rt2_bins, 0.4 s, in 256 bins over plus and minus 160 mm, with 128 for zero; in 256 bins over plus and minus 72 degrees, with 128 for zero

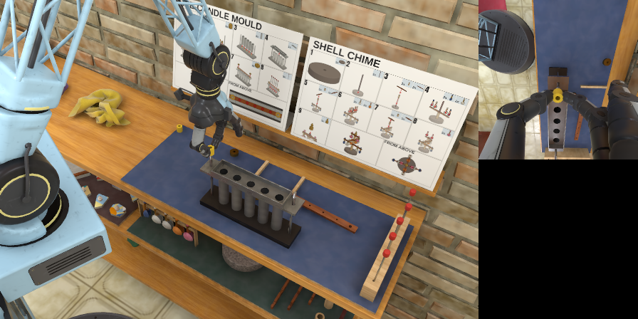R 552 99 226, 0 0 -100, 93 37 0, 14, tips 0 -21 176, 30 103 173, 0 17 178, -30 95 176. Camera 79 -702 1078, 42 58 -70, 82 -57 1

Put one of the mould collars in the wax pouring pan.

0 128 128 122 128 128 128 255 128 128 128 128 128 128 128 128 128 128 128 128
